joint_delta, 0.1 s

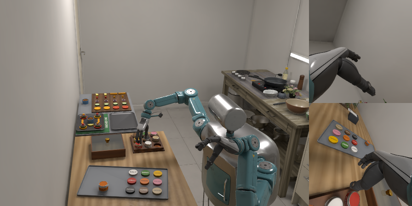R joints 65 118 -62 108 133 -55 -54, 354 -509 119, -1 0 -100, 82 58 -1, 60, tips 15 9 124, 24 84 125, 6 84 126. L joints 94 36 -16 144 23 -115 38, 455 260 468, 88 9 -46, -45 -8 -89, 96, tips 15 12 123, 21 -106 124, 4 -106 125. Torso joints 217. Base. Camera 1036 1012 1059, -41 -83 -38, -90 44 3

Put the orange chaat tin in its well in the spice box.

R447427590509429520612500t500500500i500500500m500500500 L500500501500500500500500 B500500500
